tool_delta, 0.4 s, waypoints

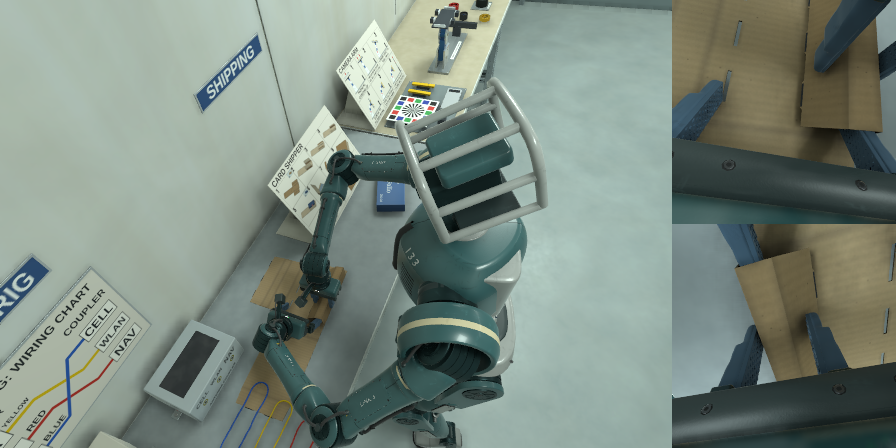R -178 1132 621, -4 100 2, -93 -5 37, 42. L -246 1151 596, 30 68 67, 91 0 -41, 110. Base. Camera 1168, -10 77 63, 99 12 0

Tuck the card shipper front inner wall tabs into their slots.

R499495498504500500485 L490502507500497500501 B500500500
